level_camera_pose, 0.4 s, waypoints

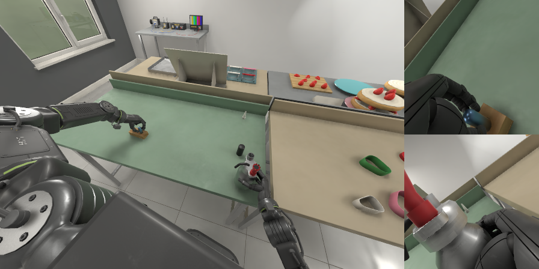R 181 515 244, -67 20 71, 73 -1 69, 66, tips 14 0 104, 18 78 105, 4 79 105, -10 79 102, -22 76 91. L -347 545 521, 0 100 0, -73 0 -69, 17, tips 13 -26 104, 19 -55 105, 5 -55 104, -8 -34 55, -18 -33 50. Base. Head 27 48. Camera 1396, 0 75 67, 100 0 0
R545629311433520571573499569066t500500500i500500500m500500500r500500500l500500500 L413636380500600500427500431017t500500500i500500500m500500500r500500500l500500500 B500500500 E500500

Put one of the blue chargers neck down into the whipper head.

R545630311433521571573500569052t498550487i498469497m499485499r501492501l500498501 L414636381500600500427500432000t503473489i498514496m500512495r500500498l501500499
